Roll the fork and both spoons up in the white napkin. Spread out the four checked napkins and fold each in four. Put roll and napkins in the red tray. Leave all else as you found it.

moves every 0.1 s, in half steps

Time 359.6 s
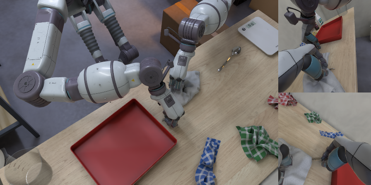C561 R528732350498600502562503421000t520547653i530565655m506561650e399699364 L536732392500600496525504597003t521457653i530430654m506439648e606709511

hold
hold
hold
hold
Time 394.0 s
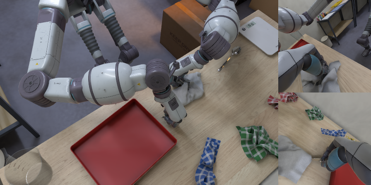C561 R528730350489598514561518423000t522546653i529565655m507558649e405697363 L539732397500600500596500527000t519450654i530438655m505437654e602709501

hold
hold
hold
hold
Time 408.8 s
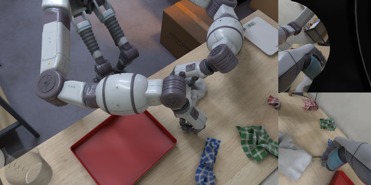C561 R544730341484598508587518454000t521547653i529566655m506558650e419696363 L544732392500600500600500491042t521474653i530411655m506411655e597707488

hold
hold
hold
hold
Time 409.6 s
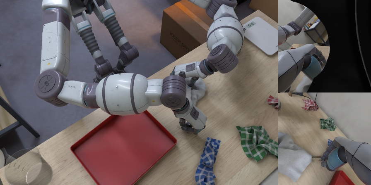C561 R544730341484598508587518454000t521547653i529566655m506558650e419696363 L544732392500600500600500491042t521474653i530411655m505411654e597707488

hold
Lm501500501
hold
hold
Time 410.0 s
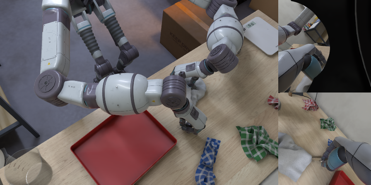C561 R544730341484598508587518454000t521547653i529566655m506558650e419696363 L544732392500600500600500491043t521474653i530411655m506410654e597707488

Lm500501500
hold
hold
Lm500501500
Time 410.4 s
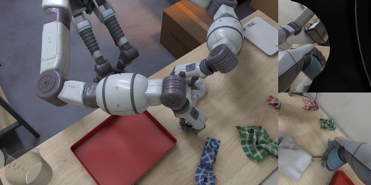C561 R544730341484598508587518454000t521547653i529566655m506558650e419696363 L544732392500600500600500491042t521474653i530411655m506410655e597707488

hold
hold
hold
Lm500501499
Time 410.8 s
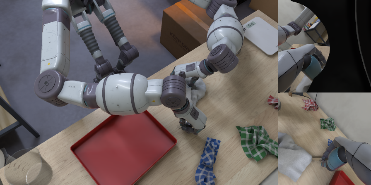C561 R544730341484598508587518454000t521547653i529566655m506558650e419696363 L544732392500600500600500491042t521474653i530411655m506411655e597707488

hold
hold
hold
hold
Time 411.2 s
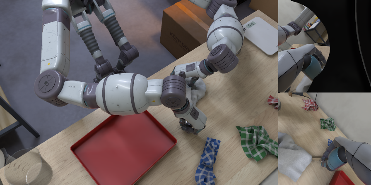C561 R544730341484598508587518454000t521547653i529566655m506558650e419696363 L544732392500600500600500491042t521474653i530411655m506411654e597707488

hold
hold
hold
Lm499500501
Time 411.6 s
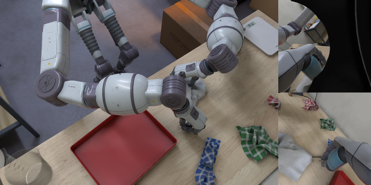C561 R544730341484598508587518454000t521547653i529566655m506558650e419696363 L544732392500600500600500491042t521474653i530411655m506411654e597707488

hold
hold
hold
Lm501500500
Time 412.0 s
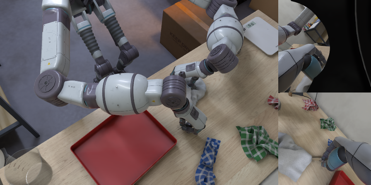C561 R544730341484598508587518454000t521547653i529566655m506558650e419696363 L544732392500600500600500491042t521474653i530411655m505411655e597707488

hold
Lm501500499
hold
hold
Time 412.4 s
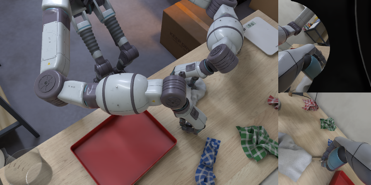C561 R544730341484598508587518454000t521547653i529566655m506558650e419696363 L544732392500600500600500491042t521474653i530411655m506410654e597707488

L494500495500496500500m500501500
L489500493500490500500
L485500491500486500500
L485498491500484502500
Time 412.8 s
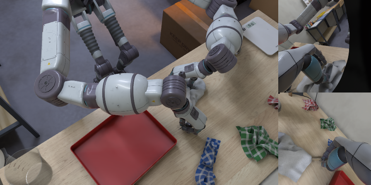C561 R544730341484598508587518454000t521547653i529566655m506558650e419696363 L542732390500600500600500497042t521474653i530411655m506411654e597707488

Rt491530486m501487492 L489500491500482502500
L495500493500482500500m500499500
L503500492500484500500
L509500489500486500500
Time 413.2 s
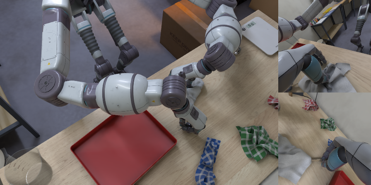C561 R544730341484598508587518454000t520547653i529564654m507560650e419696363 L541732389500600500600500510042t521473653i530411655m506411654e597708489

L511502487500486500500
L511500489498490500500
L509500493498494500500
hold
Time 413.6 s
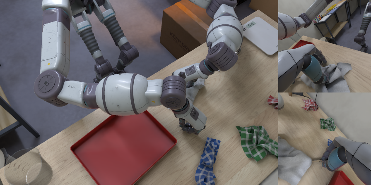C561 R544730340484598508587518454000t518547653i529564654m507561651e419696363 L543732387500600500599500516042t521473653i531411655m506410654e598708490

Rt495530486i500488495m500485490
hold
Li498500500
Rt497529487 Lt500498500i499501500m500501500
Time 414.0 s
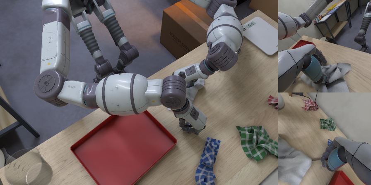C561 R544730340484598508587518454000t517547653i530564654m507561651e419696363 L543732387500600500599500517042t521473653i530411655m506410654e598708490

L502500498500498500500t500495500i499505500m500504500
L506500497500496500500t500492500i500508500m500508500
L511500495t500495500m500510500
L513502493500494500500t500496500i500505500m500505500
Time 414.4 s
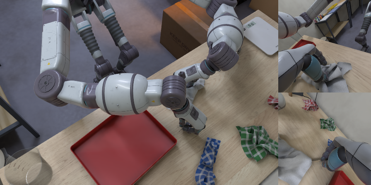C561 R544730340484598508587518454000t517547653i531564654m507561651e419696363 L544732386500600500598500518031t521467653i530416655m506416654e598708490

Rt498530487m501484490 L513502495500494500500t500496500i500505500m500504500e504492504
L513500495500494500500
L513500495t501491498i499507498m500504499
Rt500529487m502483489 L508502497500496500500t502481494i499513496m500508498
